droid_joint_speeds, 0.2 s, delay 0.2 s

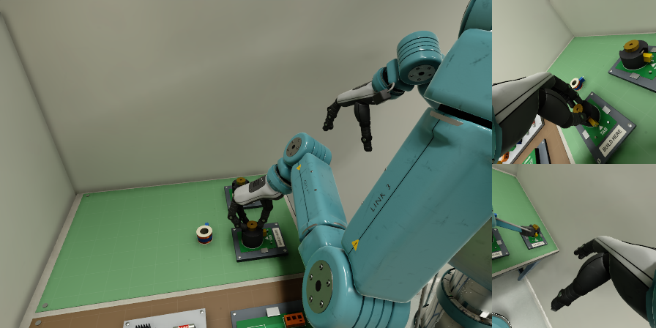R joints 26 -1 -60 118 -12 -112 55, 346 26 1081, 0 0 -100, 100 0 0, 96, tips 15 -12 123, 21 106 124, 4 106 125. L joints 3 23 -30 109 -16 -94 83, 374 272 920, 0 0 -100, -60 -80 -1, 19, tips 16 -27 125, 24 -59 126, 6 -63 125. Torso joints 488. Base. Camera -52 565 1434, 69 -45 -56, -56 -83 -1

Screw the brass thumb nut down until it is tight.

[0.00, 0.00, 0.00, 0.01, 0.00, 0.00, 0.00, 0.00, 0.000, 0.000, 0.000, 0.000, 0.000, 0.000, 0.000, 0.000, 0.000, 0.13, 1.00, -0.33, -0.01, 1.12, 1.59, -1.29, 1.00, 0.002, -0.016, -0.008, 0.000, 0.008, -0.002, 0.000, 0.009, -0.003, -0.001, 0.000, 0.000, 0.00]
